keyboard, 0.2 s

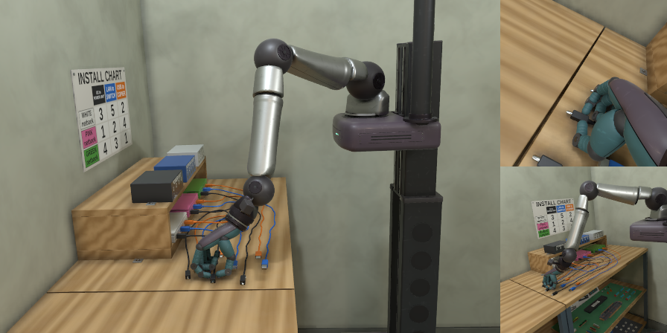R -109 496 996, -1 95 -31, -100 -1 0, 3, tips 18 33 106, 19 59 108, 6 43 74, -10 40 66, -21 39 60. Base. Camera 496, -1 22 97, 100 5 0

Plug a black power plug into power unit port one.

> thumb 0 -2 -1 index 0 1 -1
